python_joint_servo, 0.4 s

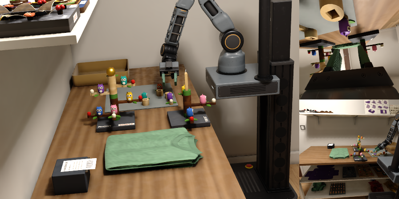R joints 5 26 134 75 52 -155, 392 116 927, 8 75 -65, -100 10 -1, 46. Torso joints 524. Base. Camera 525 2159 1594, -1 -94 -34, -100 4 -8
arm.servo_j([0.080, 0.452, 2.339, 1.303, 0.905, -2.698])
arm.gripper.move(0.046)
torso.move(0.524)
base.move(0.000, 0.000, 0.000)

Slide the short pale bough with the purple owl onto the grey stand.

arm.servo_j([0.201, 0.540, 2.302, 1.280, 0.907, -2.764])
